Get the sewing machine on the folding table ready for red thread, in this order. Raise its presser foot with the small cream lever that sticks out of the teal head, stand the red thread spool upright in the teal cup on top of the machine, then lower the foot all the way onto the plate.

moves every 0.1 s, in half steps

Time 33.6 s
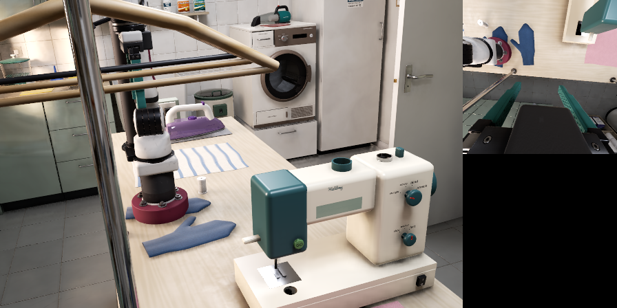C521 R448553476500600500531500405080

R500500500500500500466
R511508491501500497500
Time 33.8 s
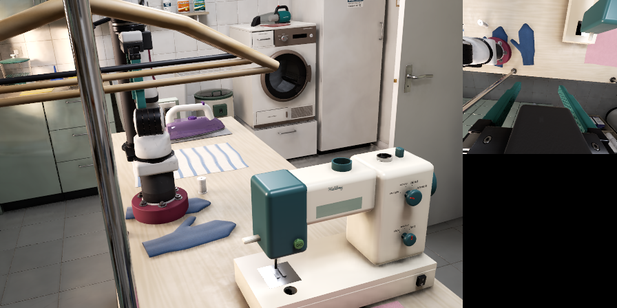C521 R449553476500600500531500405080

R526518475505498496500
R541530458506496493500
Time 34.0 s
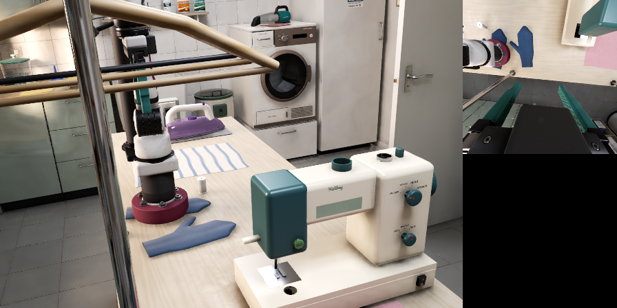C521 R452555472502600503532502405080

R554542444504496489500
R564548437503498488500
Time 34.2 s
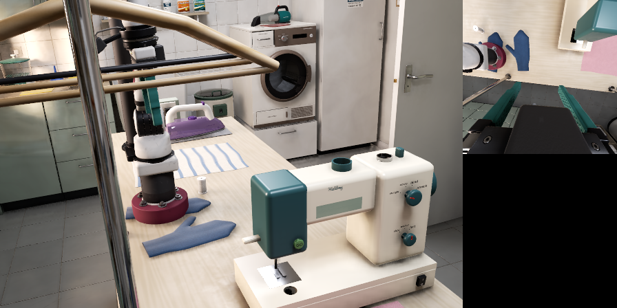C521 R459560466505600506533503406080

R568552435504498485500
R568554435503498481500
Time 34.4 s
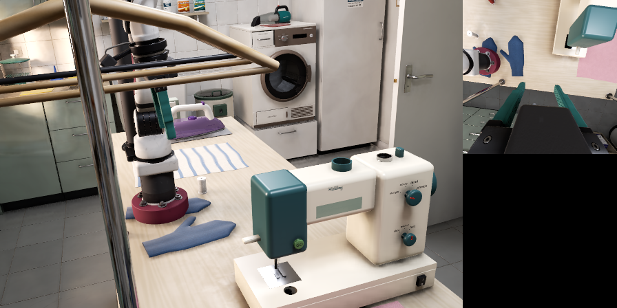C521 R466566459510599508534504406054

R566556436504500479500
R567558438505500476500
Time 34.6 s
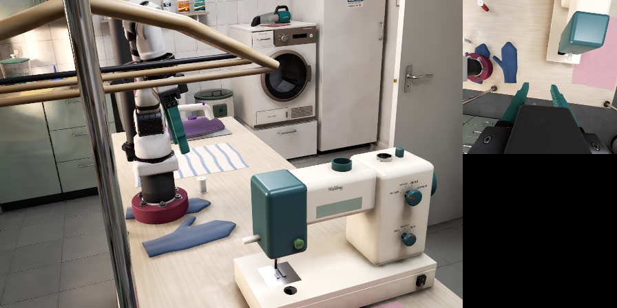C521 R473573452518598511535504406046

R567562438505500472500
R562564438504504470500
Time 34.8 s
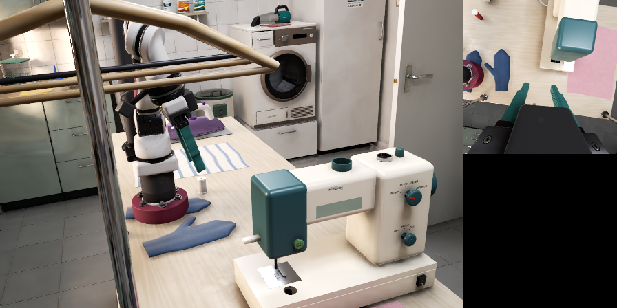C521 R481580445527595514535504406046

R560566438504506470500
R557568446504506470500
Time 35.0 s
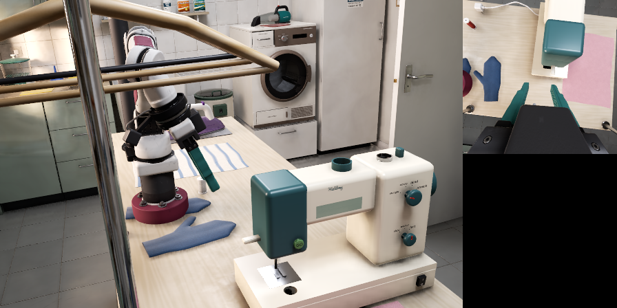C521 R487587439537591516534503406046

R554570459502506475500
R543562474499506483500
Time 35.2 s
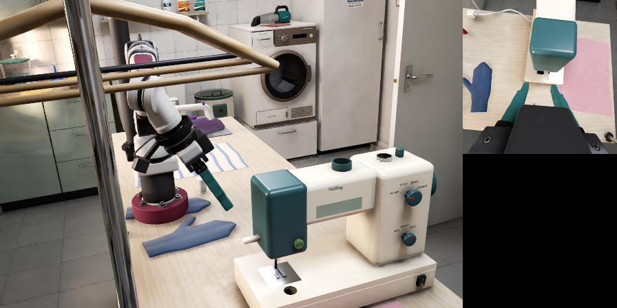C521 R493595436545588517532502405046

R531548491
R517528499498502496500
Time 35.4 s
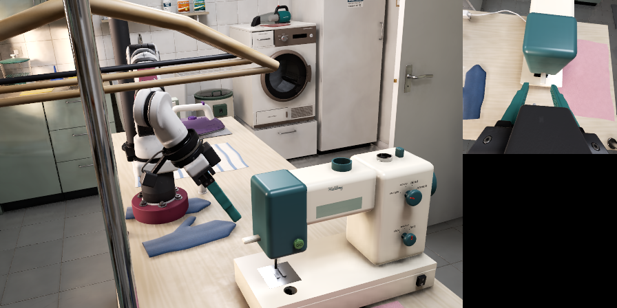C521 R496600435547587516531501405046

hold
hold
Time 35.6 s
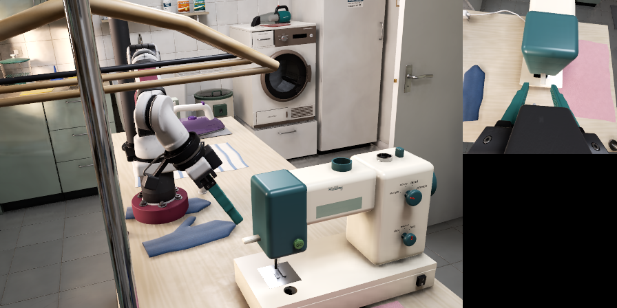C521 R496600435547587516531500405046

R499500498
hold
R504510498
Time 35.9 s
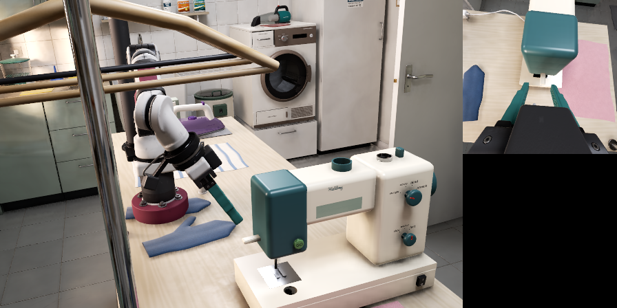C521 R496600435547587515531500405046

R512526497
R518540496
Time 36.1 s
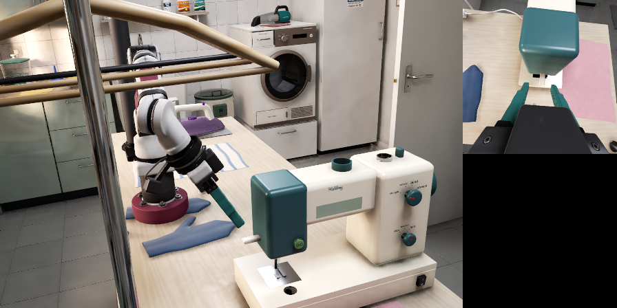C521 R497603435547587516531500405046

R520550496
R522550499
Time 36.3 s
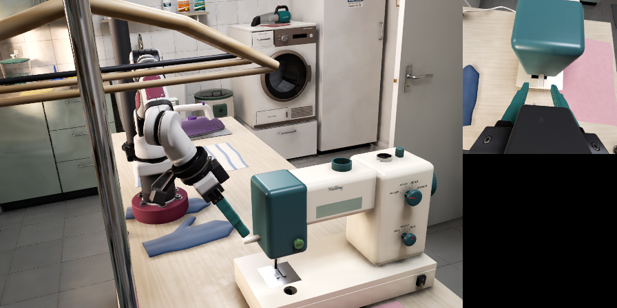C521 R499608434547587516531500405046

R523544503
R519536505
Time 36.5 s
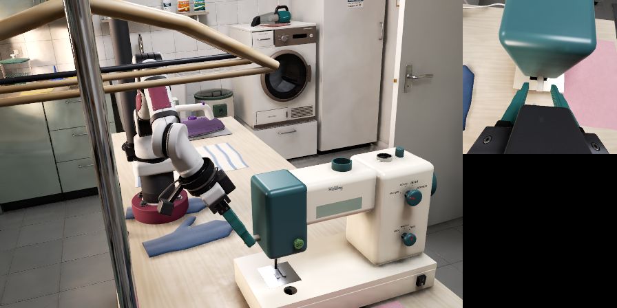C521 R502613435547587516531500405046

R515530504
R510518502
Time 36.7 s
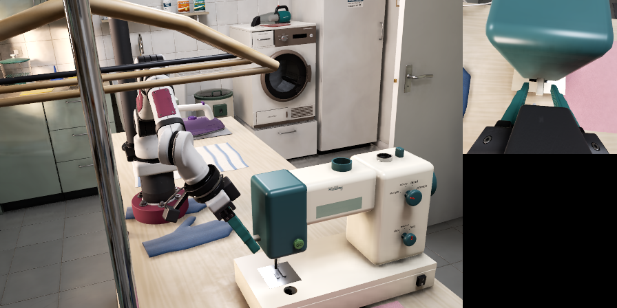C521 R504617435547587516531500405046

hold
R500500500
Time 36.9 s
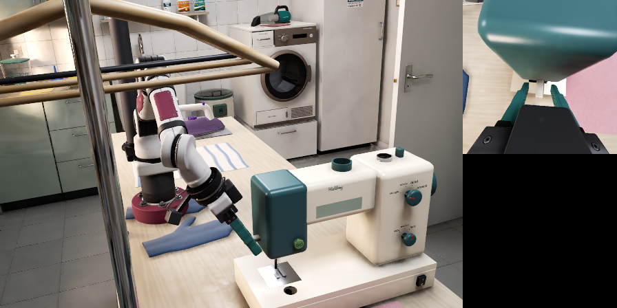C521 R504618435547587515531500405046

R500500500500500500460
R500500500500500500460
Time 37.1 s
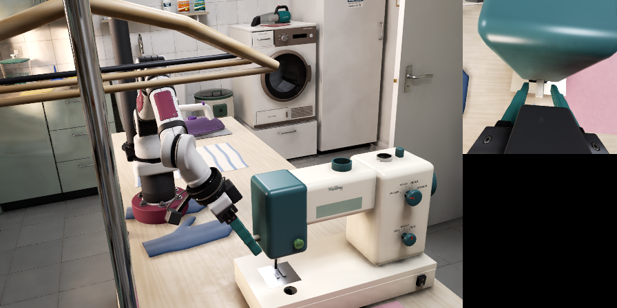C521 R504618435547587515531500405041

R500500500500500500460
R500500500500500500467
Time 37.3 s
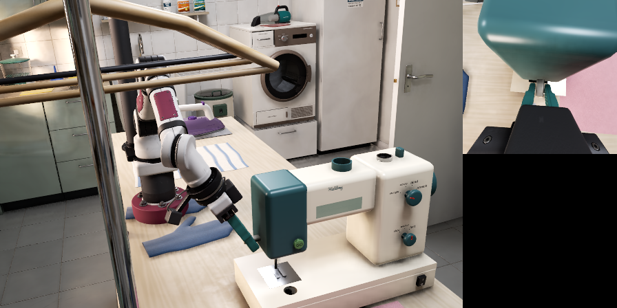C521 R504618435547587515531500405016

hold
hold
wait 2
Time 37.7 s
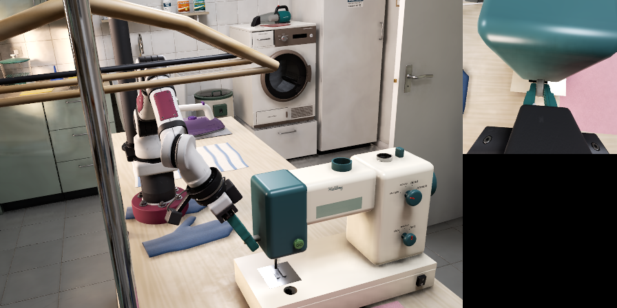C521 R504618435547587515531500405015

R500492500
R500486500
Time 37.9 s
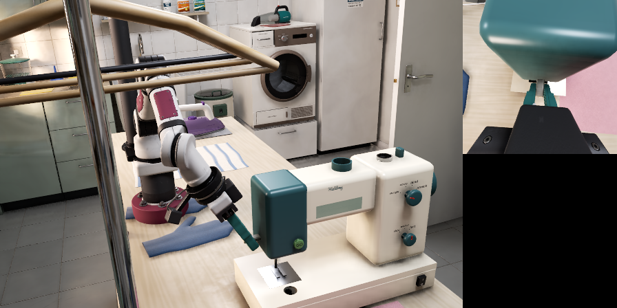C521 R504617435547587515531500405015

R500482500
R500482500
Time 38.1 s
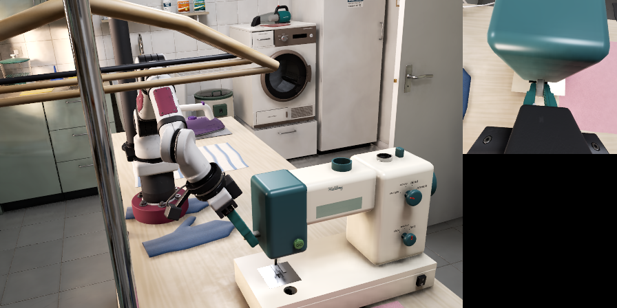C521 R504615435547587516531500405015

R500492500
hold
R500500500
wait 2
R500500500500500500517
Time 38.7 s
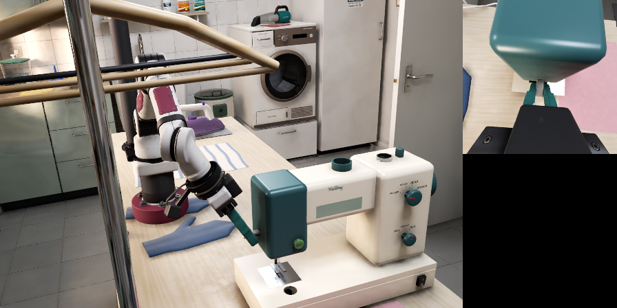C521 R504615435547587515531500405015

hold
hold
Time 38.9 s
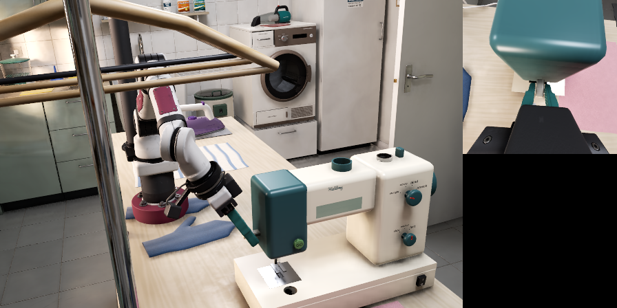C521 R504615435547587515531500405026

hold
hold
hold
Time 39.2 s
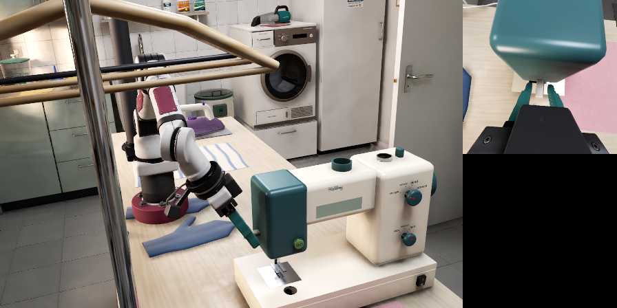C521 R504615435547587515531500405032

R494488496
R482466493
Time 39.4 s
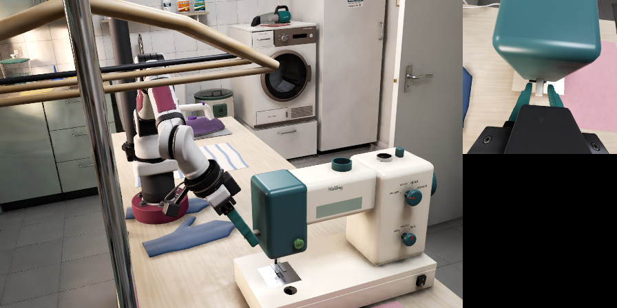C521 R503613435547587515531500405032

R469448503500496500500
R455438526502492504500
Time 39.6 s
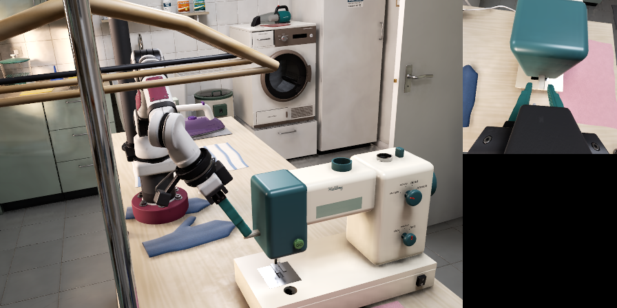C521 R499606436547587516533500405032

R452444556505486507528
R464464586506480508500
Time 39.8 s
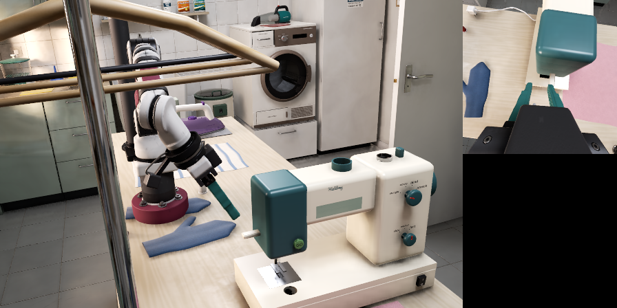C521 R494601443544588519538502407032

R477484606508476508500
R491494613507472506500
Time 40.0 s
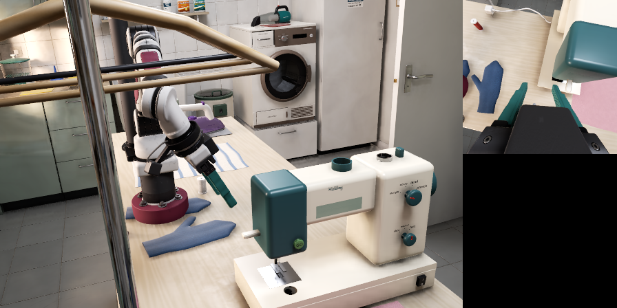C521 R492599455540588525546504411059

R504500614507468506500
R517506613507466506500
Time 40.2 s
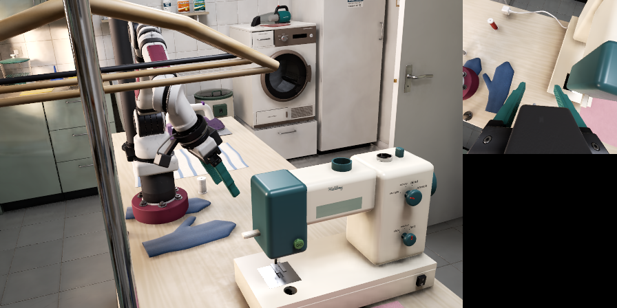C521 R493600467535589530556506417060

R526512609508466503500
R533516606507466501500
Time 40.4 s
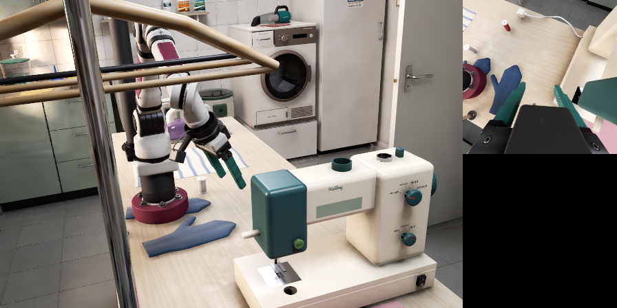C521 R496601479530588536565508425060

R541520604504466500500
R544524601504468498500
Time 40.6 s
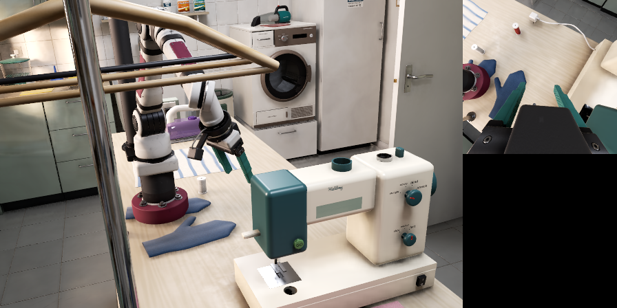C521 R501604490525588540574509434060

R545524598505468498500
R544524599505468498500
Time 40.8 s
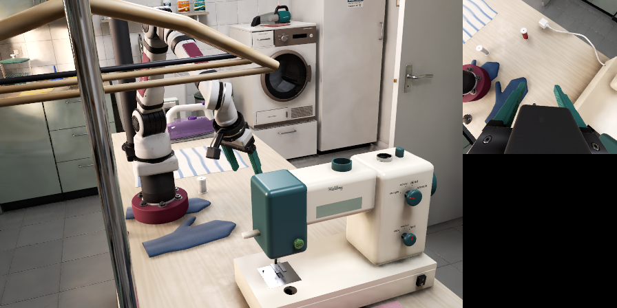C521 R506606501520587544582509443060

R542526600503470497500
R537528599503470497500
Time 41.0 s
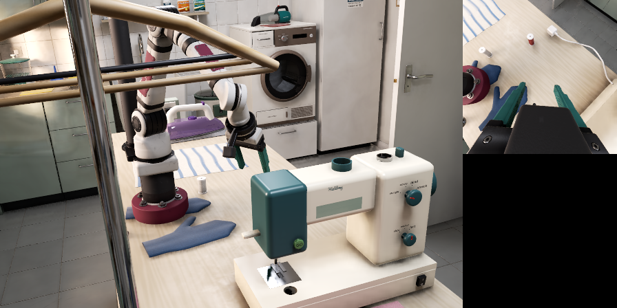C521 R510609512516587546588509453060

R532528602503470497500
R528530603502470495500
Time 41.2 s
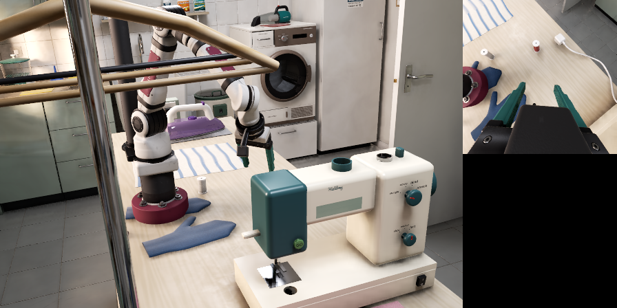C521 R513613523511587548593508464060

R527532602502470495500
R526532600502470495500
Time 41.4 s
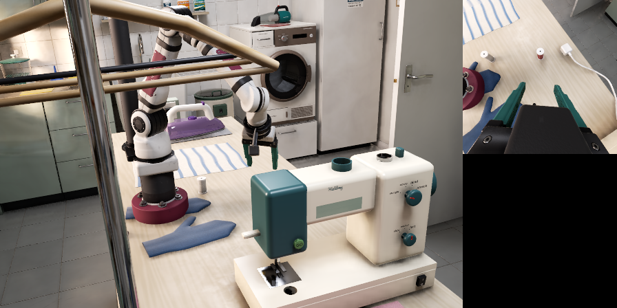C521 R516616534507587549597507475060

R526536600501472493500
R527542597500474491500
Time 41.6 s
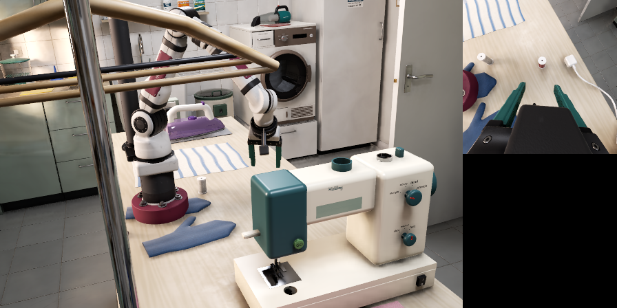C521 R519621545503587550599505485060

R524550590500476491500
R518558580500482491500
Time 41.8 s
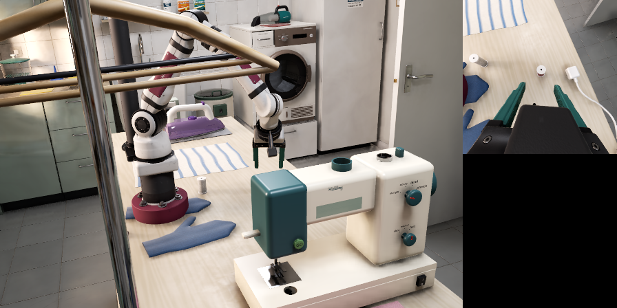C521 R522627554501587550600502494060

R509558560501488493500
R503550536
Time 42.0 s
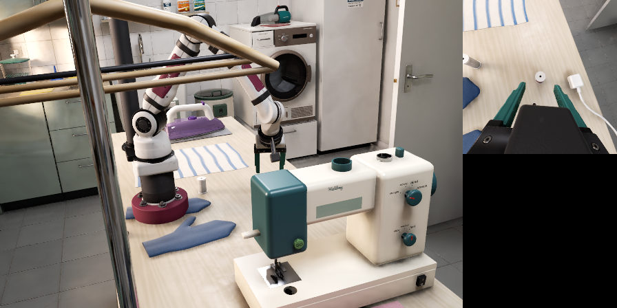C521 R522633560500587550600500498060

R501534517
hold
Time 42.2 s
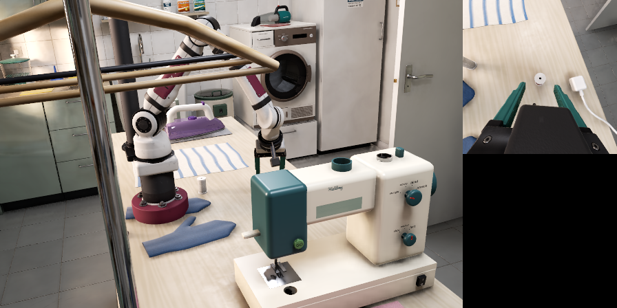C521 R522636561501587550600500498060

R500502500500500500500
R500500500
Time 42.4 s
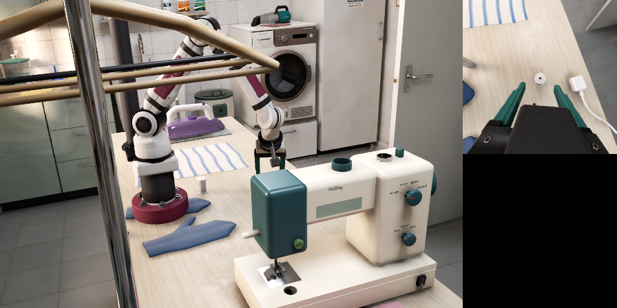C521 R523636561501587550600500498060

hold
R501508506
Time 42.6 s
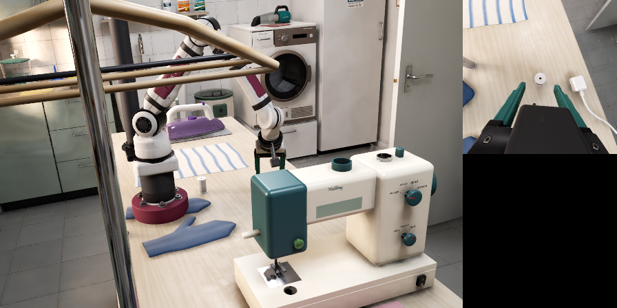C521 R523636561501587550600500498060

R500524515
R499536522
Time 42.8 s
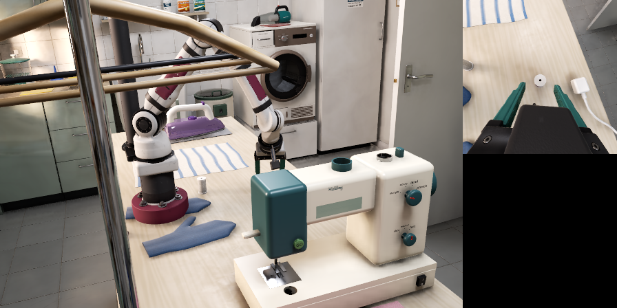C521 R523640563501587550600500498060

R499540527
R501538526
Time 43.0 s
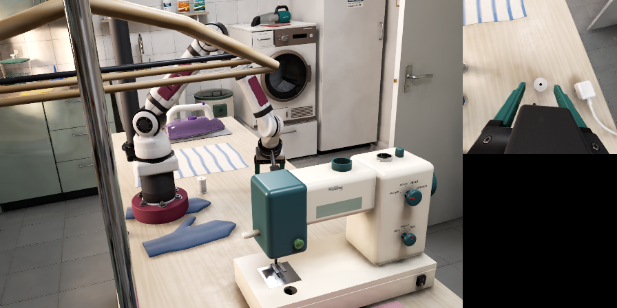C521 R522644566500587550600500498060

R501532522
R501520513
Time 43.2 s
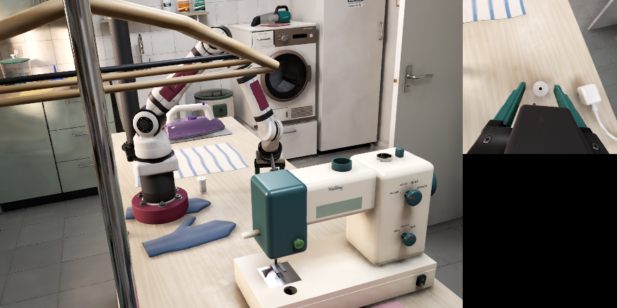C521 R522647568500587550600500498060

R500508504
hold
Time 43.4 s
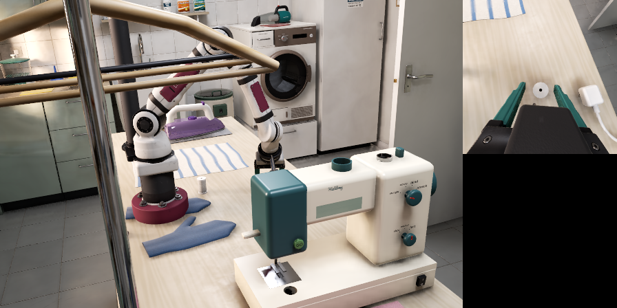C521 R522648569501587550600500498060

hold
R500500500500500500460
R500500500500500500460
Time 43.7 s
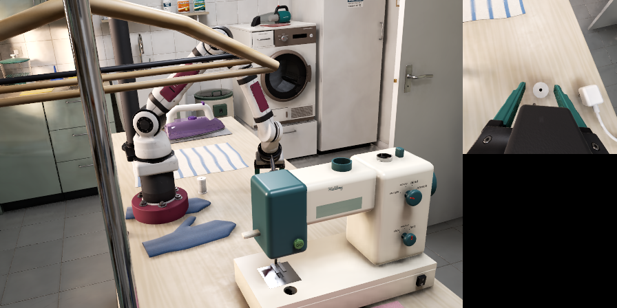C521 R522648569501587550600500498060

R500500500500500500460
R500500500500500500460
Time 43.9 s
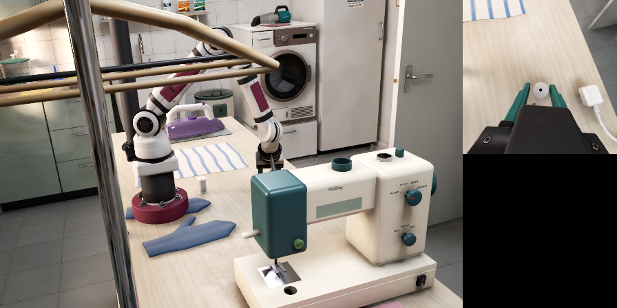C521 R522648569501587550600500498033

R500500500500500500460
hold
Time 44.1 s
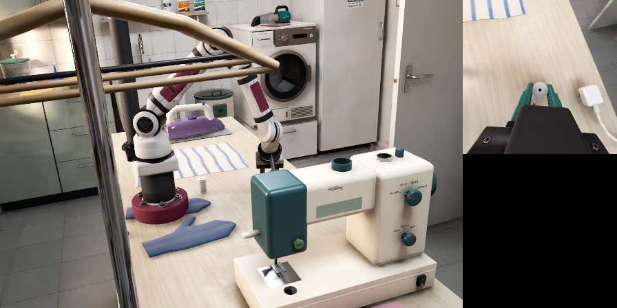C521 R522648569501587550600500498028

hold
hold
R503474501
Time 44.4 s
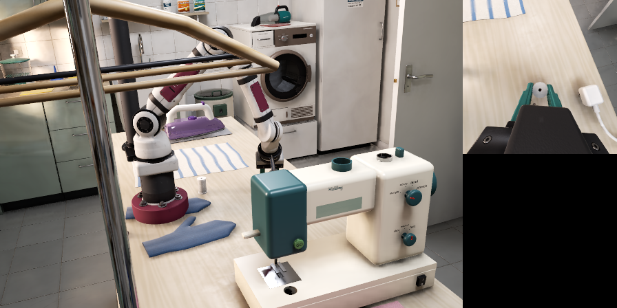C521 R522647569501587550600500498028

R505448498502502499500
R509428485500508500500
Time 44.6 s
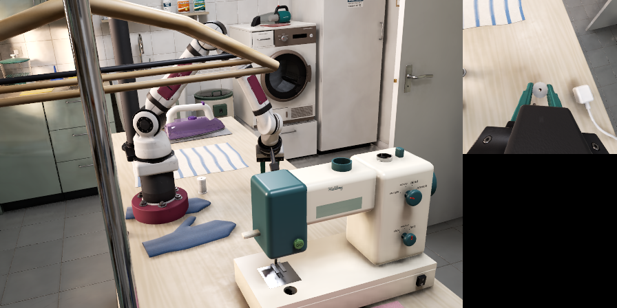C521 R523640568502587550600499497028

R513416470501514502500
R517418449502524504500
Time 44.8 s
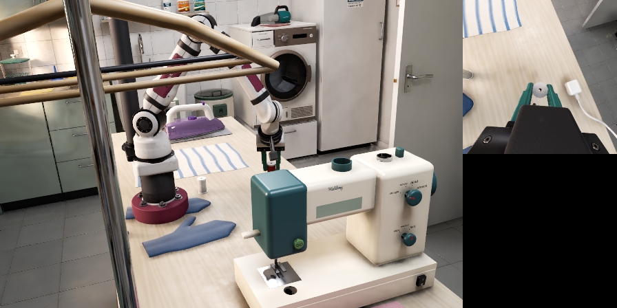C521 R525631564505587550599500490028

R522428431500534504500
R526436421500538504500
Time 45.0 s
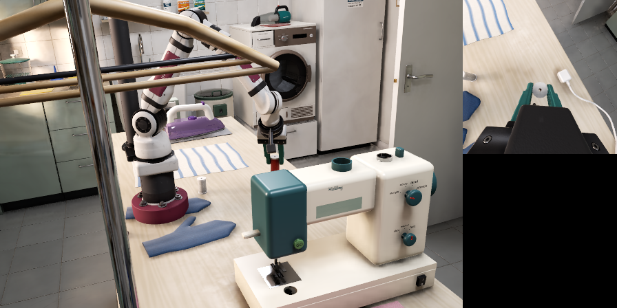C521 R528623556511587549597501476028

R524442415500540504500
R525444413498542505500
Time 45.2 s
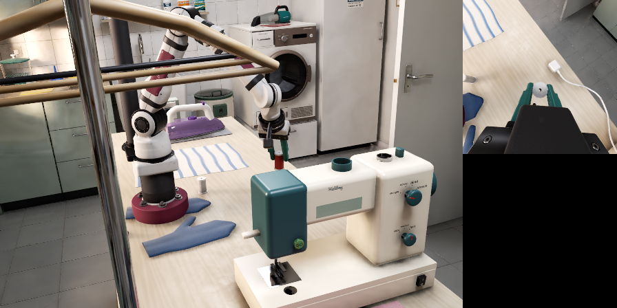C521 R530616546517587547592503461028

R524444411497542503500
R524444411497542503500
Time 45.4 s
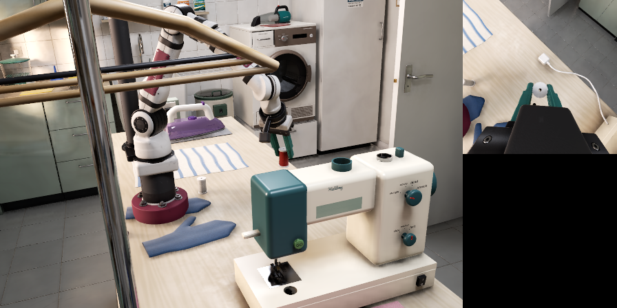C521 R533610536523587543585503447028

R523444409497542503500
R522446407495542502500
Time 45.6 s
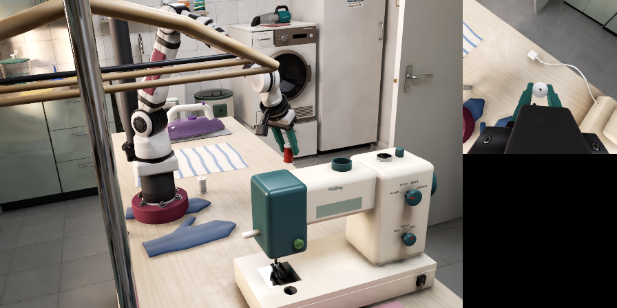C521 R535604526528588538576504435028

R522444407495542502500
R521444408496542502500
